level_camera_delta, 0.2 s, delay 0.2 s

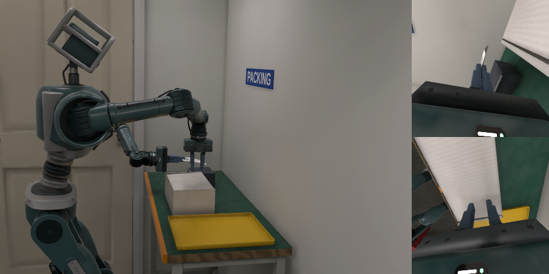R -23 426 1668, -2 100 1, 98 1 20, 27. L -95 441 1889, 97 3 23, -3 100 0, 0. Base. Camera 594, 1 17 98, 100 -3 0

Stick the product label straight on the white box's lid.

R513496497499500499483 L494498400499502503500 B500500500
